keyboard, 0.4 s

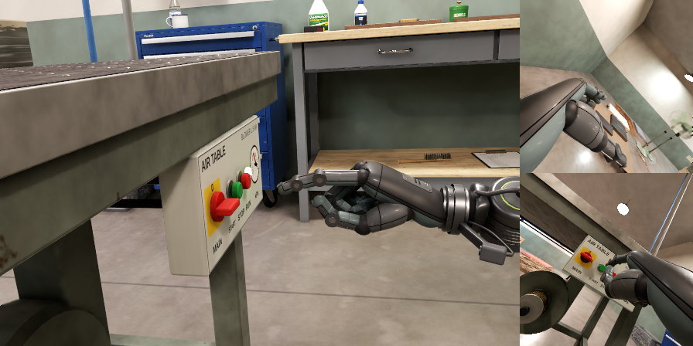R 65 248 621, -83 53 19, -52 -85 12, 0, tips 39 93 113, 34 132 144, 6 48 76, -12 45 70, -26 45 65. L 663 105 -463, -88 8 -46, -45 8 89, 114, tips 18 13 147, 25 -124 148, 5 -124 149, -15 -125 145, -33 -123 122. Camera 864, -2 25 97, 100 6 0

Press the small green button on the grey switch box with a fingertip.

R> d38 r9 s15
